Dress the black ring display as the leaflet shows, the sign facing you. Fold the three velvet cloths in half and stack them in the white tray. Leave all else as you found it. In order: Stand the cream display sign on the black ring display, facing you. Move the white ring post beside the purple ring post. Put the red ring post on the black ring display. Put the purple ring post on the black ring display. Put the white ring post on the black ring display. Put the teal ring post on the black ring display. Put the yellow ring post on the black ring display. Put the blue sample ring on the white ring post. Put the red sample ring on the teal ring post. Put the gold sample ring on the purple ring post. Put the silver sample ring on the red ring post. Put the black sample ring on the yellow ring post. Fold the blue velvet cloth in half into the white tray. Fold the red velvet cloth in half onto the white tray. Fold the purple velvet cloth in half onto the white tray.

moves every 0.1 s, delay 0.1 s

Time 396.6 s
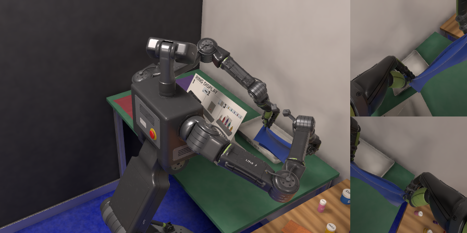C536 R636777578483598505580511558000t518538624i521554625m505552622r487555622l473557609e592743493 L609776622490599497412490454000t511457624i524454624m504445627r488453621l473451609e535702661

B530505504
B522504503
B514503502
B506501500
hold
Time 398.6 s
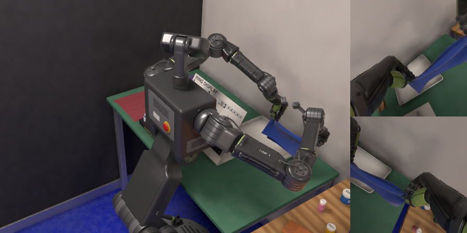C536 R647777590483598505580511559000t518538624i521554625m505552622r487555622l473557609e604743505 L619775633490599497412490453000t511457624i524454624m504445627r488453621l473451609e546702671

hold
hold
hold
hold
hold
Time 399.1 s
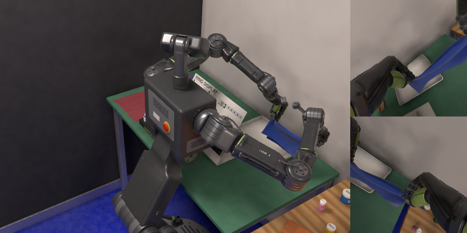C536 R647777590483598505580511559000t518538624i521554625m505552622r487555622l473557609e604743505 L619775633490599497412490453000t511457624i524454624m504445627r488453621l473451609e546702671

hold
hold
hold
R495499506499500501500 L495500506499500501500
R491500512 L491500512499500502500
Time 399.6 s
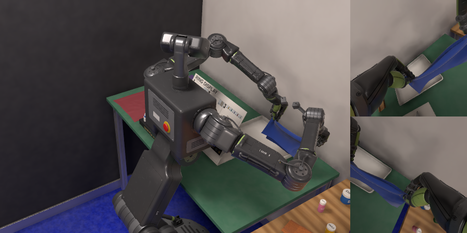C536 R647777590483598505580511559000t518538624i521554625m505552622r487555622l473557609e604743505 L619775633490599497412490453000t511457624i524454624m504445627r488453621l473451609e546702671

R486501520498500503500 L486501520498500503500
R483501524497500504500 L483502524498500504500
R481501526497501504500 L482502526497500505500
R481502526497501504500 L482502526497500505500e486500519
R482502525497500504500 L482502525498500504500
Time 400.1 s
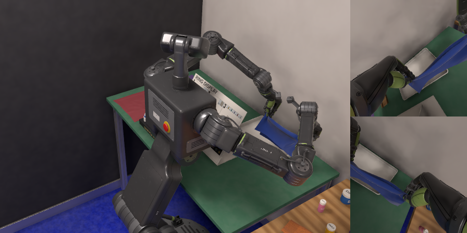C536 R640778600478597501579517558000t518538624i521554625m505552622r487555622l473557609e608746514 L612777643484598493413483453000t511457624i524454624m504445627r488453621l473451609e540703681

R482503524497500504500 L482503524498500504500
R481505522497500503500 L481505523498500505500
R481506521497500503500 L481507522497500505500
R481508519497500504500 L481508520497500505500
R481509519497500504500 L481509519498500504500
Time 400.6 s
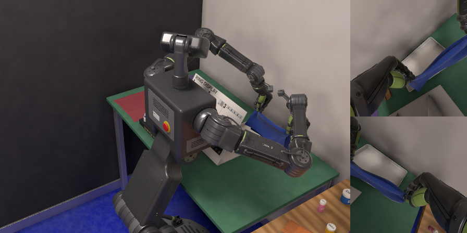C536 R630781612471596496578526557000t518538624i521554625m505552622r487555622l473557609e611748527 L603779656476596489415473454000t511457624i524454624m504445627r488453621l473451609e532704691

R481510518497500504500 L481510518498500504500e487504512
R481509518497500504500 L481510518498500505500
R483510516497500504500 L482510516498500505500
R485511514498500503500 L484511514498500504500
R489513509499500502500 L489513510
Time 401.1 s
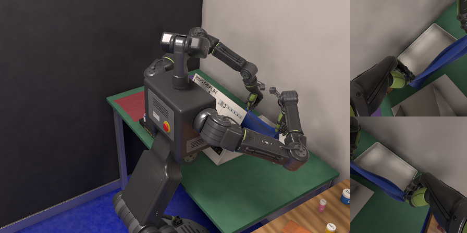C536 R621787622464593490575535555000t518538624i521554625m505552622r487555622l473557609e612751538 L593785665468593485418464456000t511457624i524454624m504445627r488453621l473451609e525707698

R492514505499500501500 L493514505499500501500
R496515502 L496516501
R498517500 L497516500500500501500
R499517499500500501500 L498517500
R499516500 L499515500e505507498
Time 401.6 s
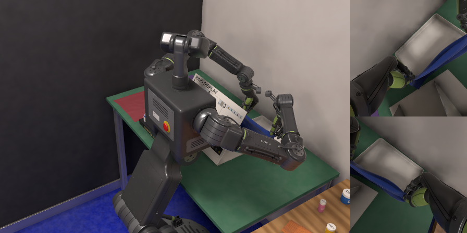C536 R617795625461592489575538554000t518538624i521554625m505552622r487555622l473557609e611755541 L590794668465592483419461457000t511457624i524454624m504445627r488453621l473451609e523711700

R501514502 L501514501e506507497
R504512503501500499500 L504512503500500499500
R506511504501500498500 L506511504501500498500
R508509505501500498500 L508509505
R508508506501500498500 L508509505501500498500
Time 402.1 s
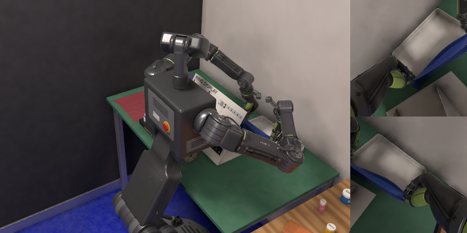C536 R619803626462592489575538555000t518538624i521554625m505552622r487555622l473557609e609758541 L592801670466593484418462456000t511457624i524454624m504445627r488453621l473451609e526716699

R508508506 L509509506501500498500
R508509506501500498500 L508509506501500498500
R509509506502500498500 L508509506501500498500
R509509505502500498500 L508509506501500498500
R509508505 L509509505501500498500
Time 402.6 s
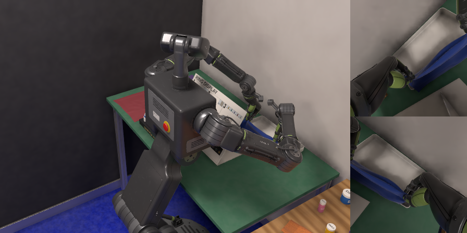C536 R625808629464593491576534556000t518538624i521554625m505552622r487555622l473557609e609759544 L597807673468594485417465456000t511457624i524454624m504445627r488453621l473451609e528720697

R509509506501500498500 L509508505501500497500
R509509506501501498500 L508508505
R508509505502501498500 L508509506501500498500
R508508505502500498500 L508509506502500498500
R506506504 L506507504e507506494
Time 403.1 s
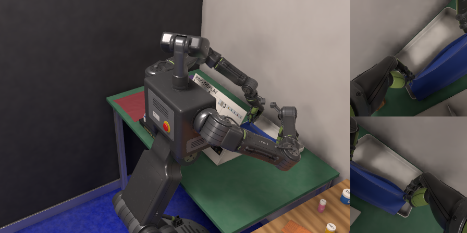C536 R630814633467594493577531556000t518538624i521554625m505552622r487555622l473557609e608761547 L602812676472595486416469455000t511457624i524454624m504445627r488453621l473451609e530725696

R504504503e497504507 L505504502e505503495
R502502502500500499500 L502501501500500499500
hold
hold
L499499500
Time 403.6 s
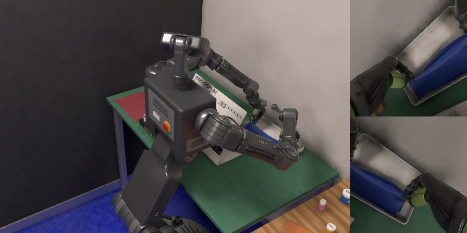C536 R633816634468595494577530556000t518538624i521554625m505552622r487555622l473557609e607762549 L605815678473595487416470455000t511457624i524454624m504445627r488453621l473451609e532726694

hold
R501500500 L501501501
R503502502501500499500 L503502502501500499500
R505504504 L505504503501500498500
R507505505501500498500 L506505504501500498500
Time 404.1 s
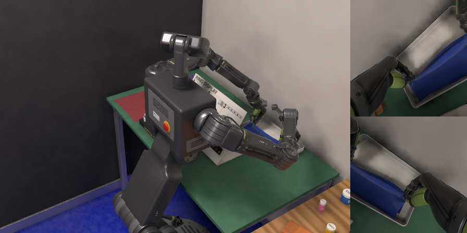C536 R634817635469595495577528557000t518538624i521554625m505552622r487555622l473557609e607762550 L606816679474596488415472455000t511457624i524454624m504445627r488453621l473451609e532727694

R508505505501500498500 L508505505501500498500
R508505505501500498500 L508505506501500498500
R508505505502500498500 L508506506501500498500
R508506505502500498500 L508505505501500498500
R508506505 L508505504501500498500
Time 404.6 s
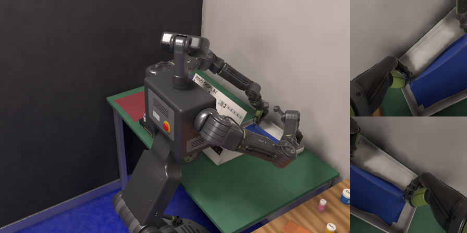C536 R639821638472596497578525557000t518538624i521554625m505552622r487555622l473557609e606762553 L611819682477597490415475454000t511457624i524454624m504445627r488453621l473451609e534731692

R508505505501500498500 L507506505501500498500
R507504505501500498500 L507505505501500498500
R506504504502501498500 L506503504501500498500
R505503504502500498500 L505503503501500497500
R505503503501500498500 L505502504502500497500
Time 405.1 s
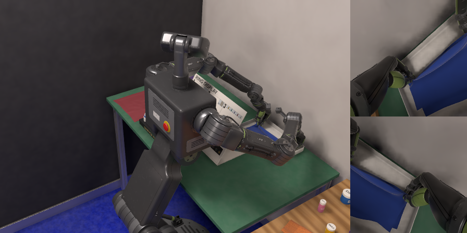C536 R643824641475597499579521557000t518538624i521554625m505552622r487555622l473557609e605763557 L616823685480598491414478454000t511457624i524454624m504445627r488453621l473451609e536735689

R505502503501500498500 L505502504
R505502504502500498500 L505503503501500498500
R504502503501500498500 L504502502
R502501502501500498500 L502501501e500509497
hold
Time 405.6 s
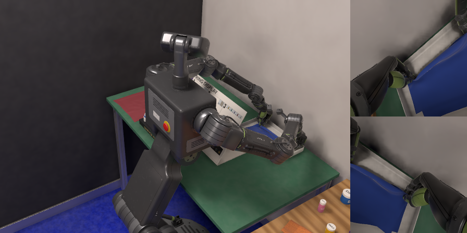C536 R646826643478597501579518558000t518538624i521554625m505552622r487555622l473557609e605763559 L619824687483598493413482454000t511457624i524454624m504445627r488453621l473451609e537737687

R500499499
L499499500
hold
hold
Rt497493500i500509500m499512503r500508500l500506500
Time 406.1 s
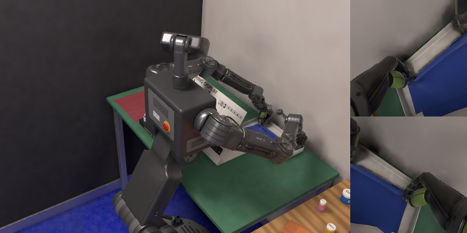C536 R647826643478598501580517558000t518538624i521554625m505552622r487555622l473557609e605763559 L619825687483598493413482454000t511457624i524454624m504445627r488453621l473451609e537739687

Rt497485500i500516500m499518503r501507499l499512500 Lt506485494i496504498m500505496r499495501l499495500
Rt497484500i500517501m499519503r500508499 Lt504503499i498491501m500495498r500490501l500490501
Rt499493500i500507501m500507501r500507500l500507500 Lt504515500i498483501m500489498r500479502l499482500
Ri500499500 Lt506517501i499481501m501488499r500483500l500486500
Rt500502500i500497500 Lt504515501i499483500m500492500r500490499l501494499
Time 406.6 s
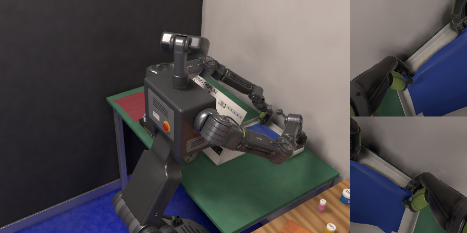C536 R647826643478598501580517558030t515524624i521570625m504569625r488566621l472570609e605763559 L619825687483598493413482454010t514465624i522442625m504438625r487438623l472437610e537739687

Rm500499500 Lt501506500i499493500l501495499
Lt500501500i500499500
Ll500497500
hold
hold
hold
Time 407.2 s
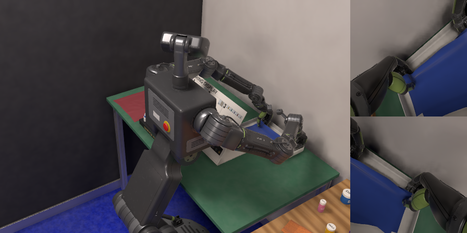C536 R647826643478598501580517558026t515526624i521567625m504567625r488568621l472570609e605763559 L619825687483598493413482454027t515474625i521433626m504432625r487432621l473430609e537739687

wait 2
R499496500 L499496500
R499493500 L500493500
R500490500 L500490500
R501488501 L500488500
R501486501 L501487501
R500486500 L500486500
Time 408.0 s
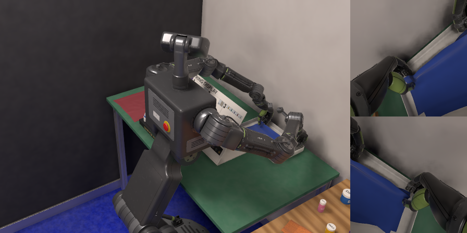C536 R647823643478598501580517558027t515526624i521567625m504567625r488568621l472570609e605762559 L620821687483598493413482454027t515474625i521433626m504432625r487432621l473430609e537737688

R496487497 L495486497501500499500
R490487494501500499500 L489487494501500498500
R486486491 L486487492
R485487490501500499500 L485487491501500499500
R488489492501500499500 L488488492501500498500
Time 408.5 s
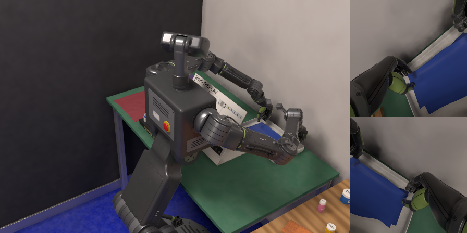C536 R644816642480598502580515558026t515526624i521567625m504567625r488568621l472570609e607760554 L617815685485599494413484454027t515474625i521433626m504432625r487432621l473430609e534731692

R492493494e499503494 L491492495
R495495498 L495496498
R498498499500500500500
R499499500
hold
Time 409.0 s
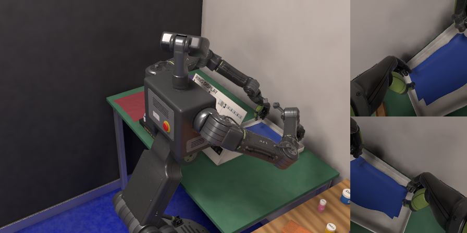C536 R641813639481598503580514558026t515526624i521567625m504567625r488568621l472570609e607761550 L613812683487599495413486453027t515474625i521433626m504432625r487432621l473430609e531728695

hold
hold
L499498498
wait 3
Lt497516500i501504500m500505501r499505501l500508499
Lt496521501i501510498m500509497r500509497
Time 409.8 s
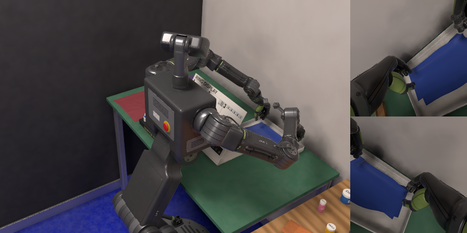C536 R641813639481598503580514558026t515526624i521567625m504567625r488568621l472570609e607761550 L613811683487599495413486453027t515474625i521433626m504432625r487432621l473430609e531728695

Lt496517501m501509497r500509497l500508499
Lt497511500i500509497m501509496r501509497l502508498
Lt498511499i499509496m501509495r501508496l502508498
Lt498511498i499509496m500508495r501508496l503507497
Lt499510498i499509496m500508495r501508496l503507497
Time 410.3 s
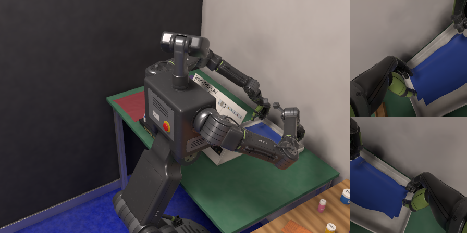C536 R641813639481598503580514558026t515526624i521567625m504567625r488568621l472570609e607761550 L613811683487599495413486453037t510498625i522446622m505446621r487445618l474444607e531728695

Lt499508498i499508495m500508494r501508495l503507497
Li499508495m500508494r501508495l502507496
Lt499504499i499508495m500507494r501507495l502507496
Li499508495m500507494r501507494l503506496
Lt500501500i499505496m500507494r502507494l503506496
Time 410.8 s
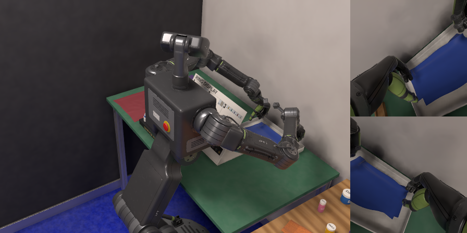C536 R641813639481598503580514558026t515526624i521567625m504567625r488568621l472570609e607761550 L613811683487599495413486453036t509510623i520460615m505459611r489458610l478455601e531728695

Li500503497m500506493r502506494l503506495
L499503501i500501497m500506493r501506494l503506495
L499507502500500499500i500501498m500506493r500506493l503505495
L500512503501500499500i500501497m501505493r500506493l503505495e504507496
L500515505501500498500i500502497m501505493r500505493l503505494e504509496
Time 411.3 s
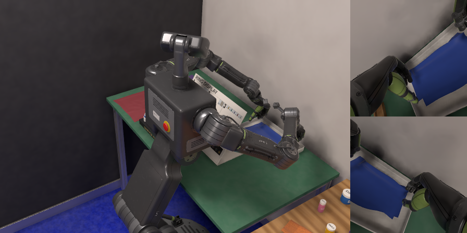C536 R641813639481598503580514558026t515526624i521567625m504567625r488568621l472570609e607761550 L614813683487599495412486454029t509511623i519466609m505469601r491468600l481465594e531729695

L500517504501500498500i500502497m500504494r501505493l503504494
L500517505501500498500i500502497m500502495r501504493l504504494
L500517505501500498500m500501496r501504493l504503494
L500516504501500498500i500501497m500500497r500502494l503502495
L500511502m500500497
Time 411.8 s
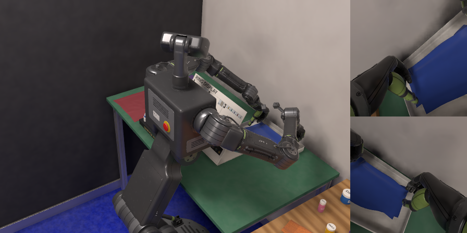C536 R641813639481598503580514558026t515526624i521567625m504567625r488568621l472570609e607761550 L614823686490599497412490453025t509511623i519469604m505474591r493476589l482472585e532735693

L499506500i499500497m500499497r499500497l503500497
L499503499i499500497m500499497r499500497l503500497
L498504499i500501497m500499497l503500497
L498504500i500501497m500499497r500499497l503500497
L499502500i500501497m500499497l503500497
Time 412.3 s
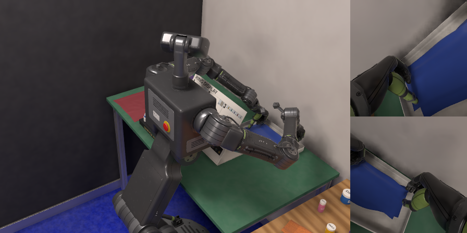C536 R641813639481598503580514558026t515526624i521567625m504567625r488568621l472570609e607761550 L615827687491600497412491453025t509511623i519469599m505473586r492477583l482473580e532738692

Li500501497m500499497r500499498l503500497
L499499499i500500497m500499497r499499497l503500497
Li500500497m500499497
Li500500497m500499497r499499497l502499497
Li500500497m500499497e502498498
Li500500497m500499497r499499498l502499497e506493496
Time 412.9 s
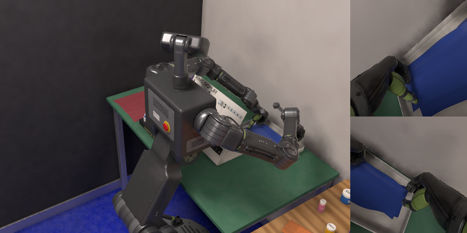C536 R641813639481598503580514558026t515526624i521567625m504567625r488568621l472570609e607761550 L615828687491600497412491453026t509511623i519470593m506471580r492476578l482473576e532739692

Li500500497m500499497r499499498l503499497e508488494
Li500500497m500499497r499499498l503500497e511487492
Li500500497m500499497r500499498l502499497e510485491
L499498500i500500497m500499497r500499498l502499497e509489492
Li500500497m500498498r499499498l502499497e505495495
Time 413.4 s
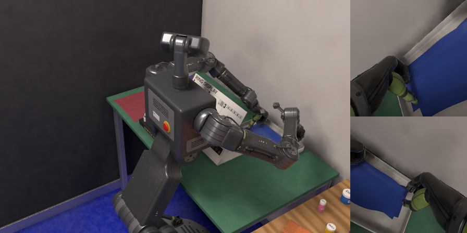C536 R641813639481598503580514558026t515526624i521567625m504567625r488568621l472570609e607761550 L615828687491600497412491453027t509511623i519470588m506469575r492475574l482472572e536733689

Li500500497m500498498r499499498l502499497
Li500500497m500498498r499499498l502499497
Lm500498498r499498498l502499497
Li500499498m500498498r499498498l502499497
Li500499498m500498498r499498498l502499497
L498499499501500499500i500499498m500498498r499498498l501499497
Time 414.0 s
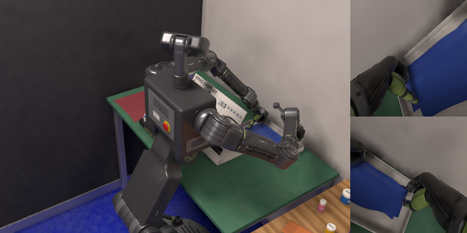C536 R641813639481598503580514558026t515526624i521567625m504567625r488568621l472570609e607761550 L615828687491600497412491453028t509511623i519470583m506466571r492472569l481471567e538731688

L498499499501500498500i500499497m500498497r499498498l501499497e496505503
L498499500501500498500l501499497e495507504
L498499500501500498500i500499498m500498498r500498498l501499497e496505503
Li500499497m500498498l501499497e498503501
Lm500498498r499498498l501499498
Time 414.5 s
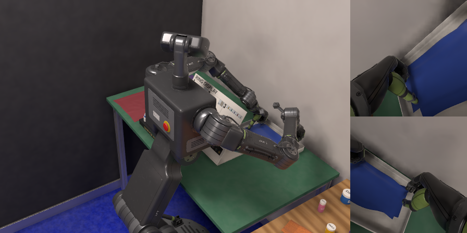C536 R641813639481598503580514558026t515526624i521567625m504567625r488568621l472570609e607761550 L615828687494600499412494453031t509511623i519469579m505463567r491470565l481469563e536732690

Li500499497m500498498r499498498l501498498
Ll501498498
Li501499498r500498498l501498498
Li501499498l500499498
L498499499i500499498r499498498l500499498
L498499498i500499498l500499498e498505501
L497499497i500499498r499498499l500498498e497506502
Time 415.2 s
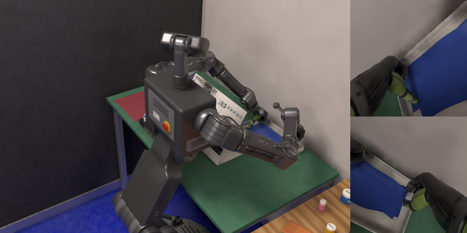C536 R641813639481598503580514558026t515526624i521567625m504567625r488568621l472570609e607761550 L615828687494600499412494453034t509511623i519466573m505460564r491466561l480466558e536732690

L496499497i500499498r500498499e496507503
L496499496i500499498r500498499l500498498e496508503
L496500496i500499498r500498499e497508502
L497499495i500498498e498507501
L497499495e497504501
